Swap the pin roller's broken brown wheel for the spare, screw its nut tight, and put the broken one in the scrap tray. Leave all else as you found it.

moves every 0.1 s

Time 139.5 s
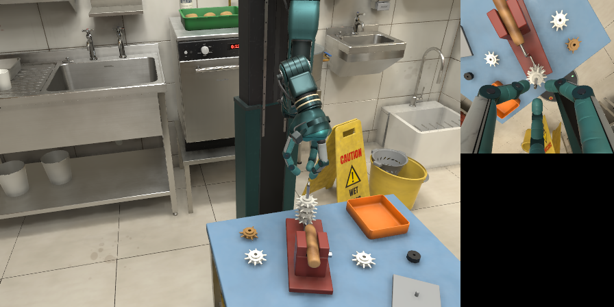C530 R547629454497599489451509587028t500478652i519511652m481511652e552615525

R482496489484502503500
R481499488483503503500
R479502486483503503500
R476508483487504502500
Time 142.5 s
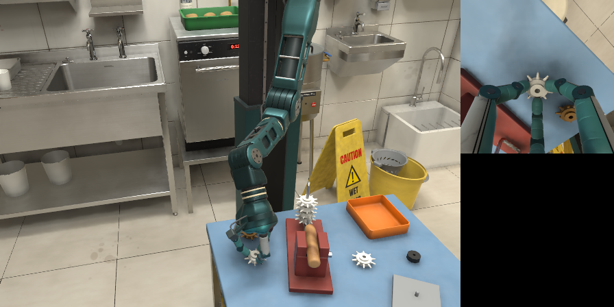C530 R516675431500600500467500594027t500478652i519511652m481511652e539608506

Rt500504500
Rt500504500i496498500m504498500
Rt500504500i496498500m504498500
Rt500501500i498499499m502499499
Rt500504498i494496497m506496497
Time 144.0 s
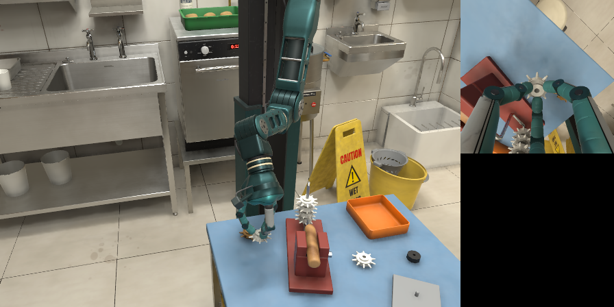C530 R519656434497599488466510594020t500483652i517510653m483510653e543612513

R521459517483499504500
R522458517482499504500
R524458518484500503500
R526460519488500503500
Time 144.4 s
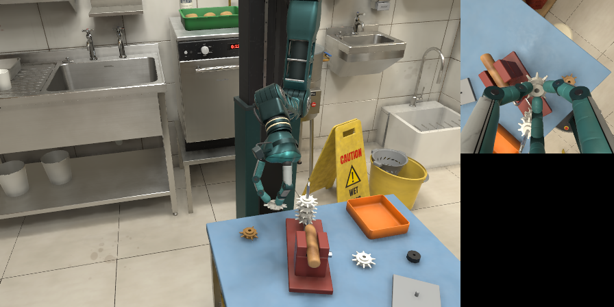C530 R529638441491593464465531588020t500483652i517510653m483510653e552616531

R528464520495499501500
R529471520502499499500
R527481518510500497500
R524490516516500496500
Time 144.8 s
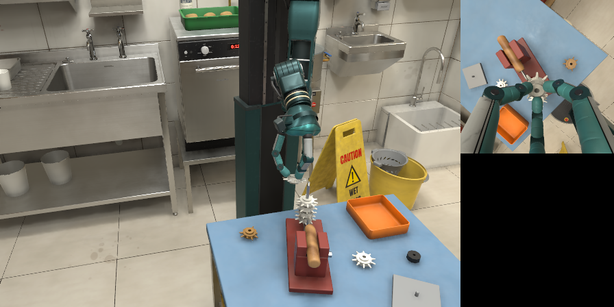C530 R541627450493595470464525590020t500483652i517510653m483510653e554617534

R522495513518500496500
R520498512519500496500
R517502510517500496500
R514506508513499497500
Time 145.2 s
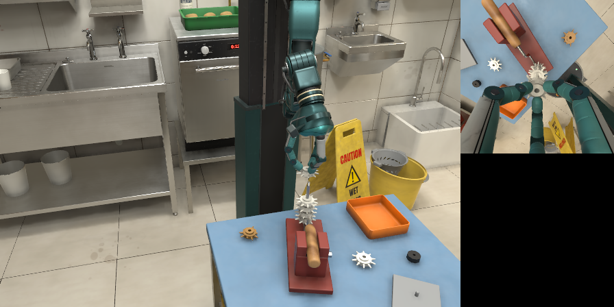C530 R549627455498600495465504594020t500483652i517510653m483510653e553615523

R508511505508499498500
R503515503
R500511501
hold
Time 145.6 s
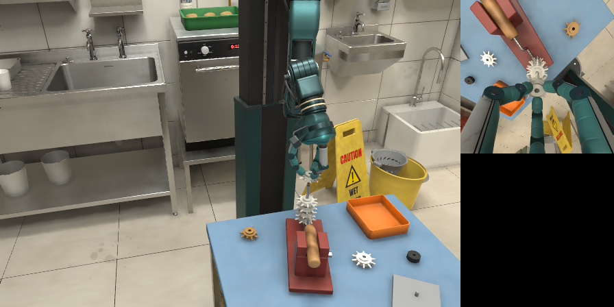C530 R551632457500600500464500593020t500483652i517510653m483510653e553615524

hold
hold
R500503500
R500507500500501500500
R500509501
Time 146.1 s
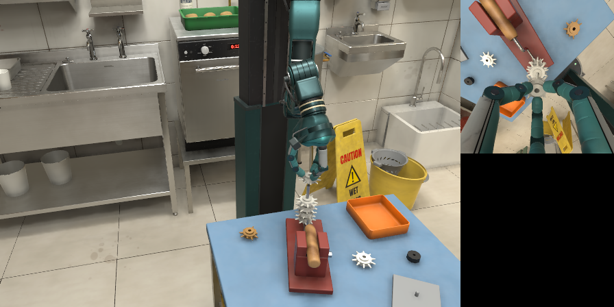C530 R551633456500600500465500594020t500483652i517510653m483510653e553616525

R500508501
R500508500
R500508500
hold
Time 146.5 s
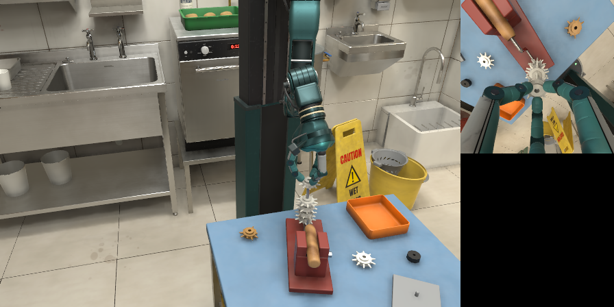C530 R551637457500600500465500594020t500483652i517510653m483510653e554616528

R500501500
hold
hold
R500506500
R500513500
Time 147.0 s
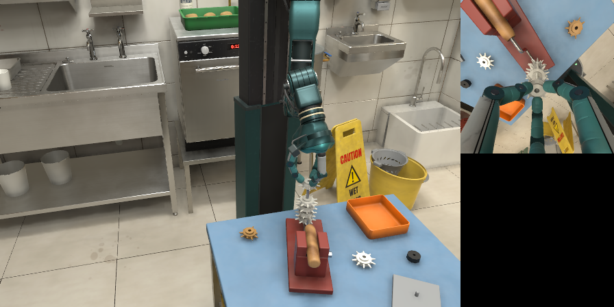C530 R551638457500600500465500594020t500483652i517510653m483510653e554616528

R500517500
R500517500
R500513500
R500510500
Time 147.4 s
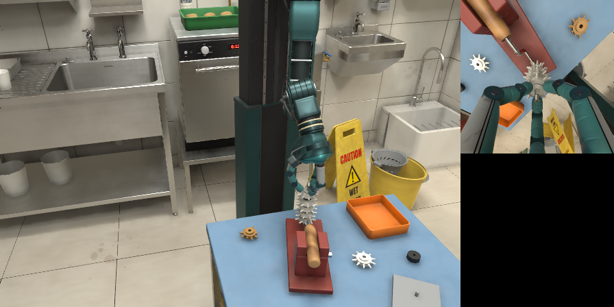C530 R551645457500600500465500594020t500483652i517510653m483510653e555616532

hold
R500502500
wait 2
Rt500505498i491495496m509495496
Rt500501499i495497497m505497497
Rt500496500i501500499m499500499
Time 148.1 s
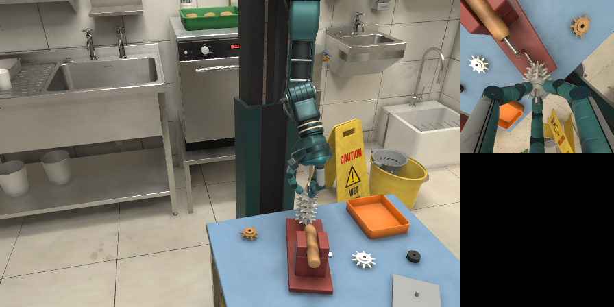C530 R551646457500600500465500594021t500483652i517510652m483510652e555616532

Rt500495501i502501500m497501500
Rt500495501i503502500
Rt500496501i503502501m497502501
R500494500
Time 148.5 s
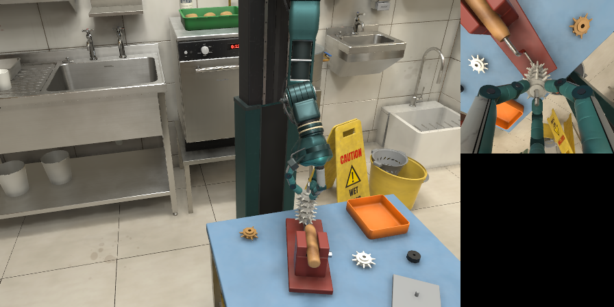C530 R551646457500600500465500594028t500477653i520511652m481511652e555617532

R500484500t500499500
R500474499t500501500i499500500
R500468500m501500500
R503470497497499499500
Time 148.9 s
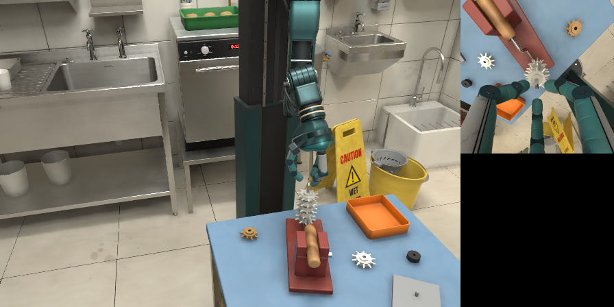C530 R551636457499600499465500594029t500477653i520511652m480511653e554616527

R508478493492499499500
R513489490488499499500
R517498488484498499500
R519503486482498498500
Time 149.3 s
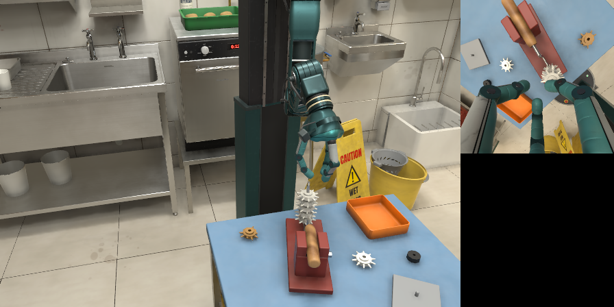C530 R557631451501598479463520591028t500478653i519511652m481511652e555616531

R520506484482498498500
R521512481485498499500
R525519477489497499500
R527525475497497500500
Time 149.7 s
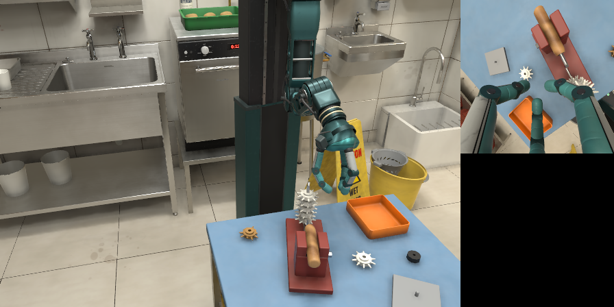C530 R567637442504592461460537584028t500478653i519511652m481511652e556617539

R527531475505497501500
R525534476512497501500
R521534478516498502500
R519531481517498503500
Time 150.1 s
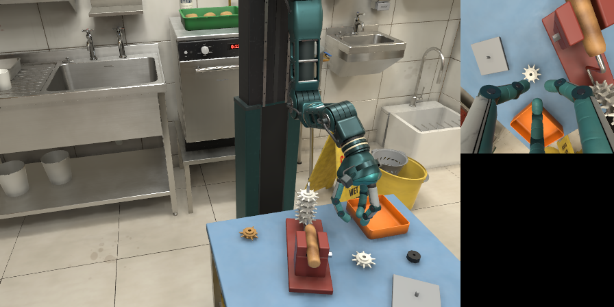C530 R577652432502598480456519588028t500478653i519511652m481511652e558615525

R517528484516498502500
R514523487514498501500
R511517490510499501500
R506510494506500501500
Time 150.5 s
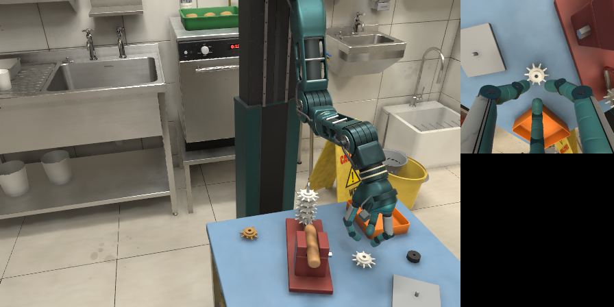C530 R582660427500600498454502589028t500478653i519511652m481511652e562611509

R502504498
hold
hold
hold
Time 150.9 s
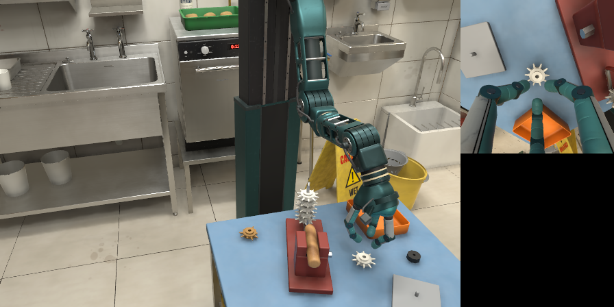C530 R583661427500600500454500589028t500478653i519511652m481511652e562610507

R500511499
R500522499
R500527500
R500526500
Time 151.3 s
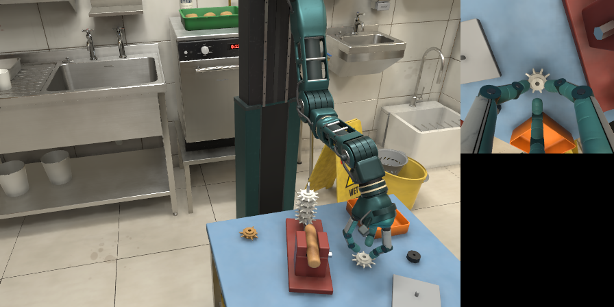C530 R583669427500600500454500589028t500478653i519511652m481511652e562610507

R500520501
R500512500
R500506500
hold
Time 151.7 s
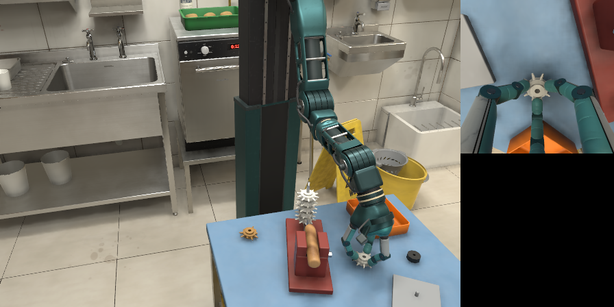C530 R583675427500600500454500589028t500478653i519511652m481511652e562610507

hold
Rt500503500i498499500m502499500
Rt500505500i496498500m504498500
Rt500505500m504497500
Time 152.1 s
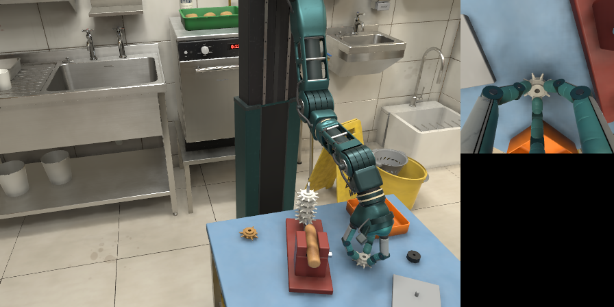C530 R583675427500600500454500589023t500481653i517510653m482510653e562610507

Rt500505500i496497500m505497500
Rt500503500i495497500m505497500
Rt500503499i496498498m505497498
Rt500506497i492495495m509495495
Rt500508496i490494494m511494494
Rm511494494
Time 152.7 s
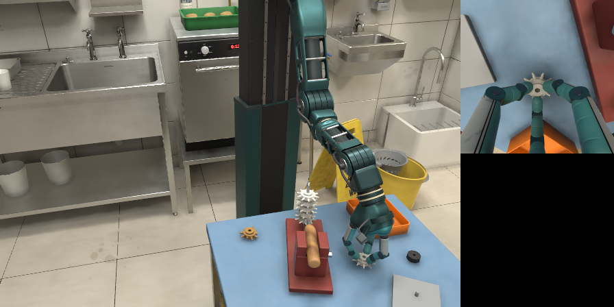C530 R583675427500600500454500589020t500483653i517510653m484510653e562610507

hold
hold
R500491500
R499479500
R498469502498500500500
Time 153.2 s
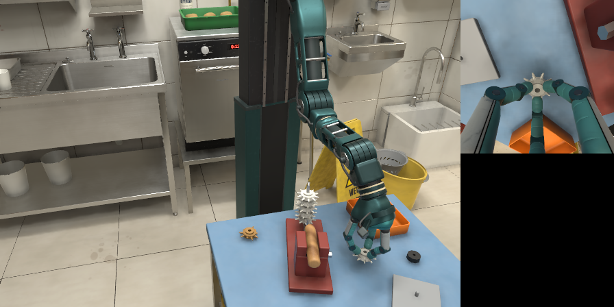C530 R583669427500600499454501589020t500483653i517510653m484510653e562610508

R495465506495500499500
R489462512490501498500
R484459516485502498500
R481458519482502498500
